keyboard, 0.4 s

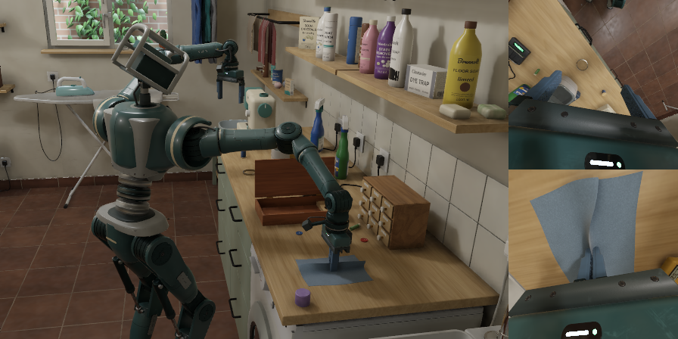R 248 758 1256, 0 100 0, -21 0 98, 2. L -92 424 2029, 0 100 0, -76 0 65, 110. Base. Camera 774, 1 34 94, 100 -2 0

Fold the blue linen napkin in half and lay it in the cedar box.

R> a1 r61 w4 x2
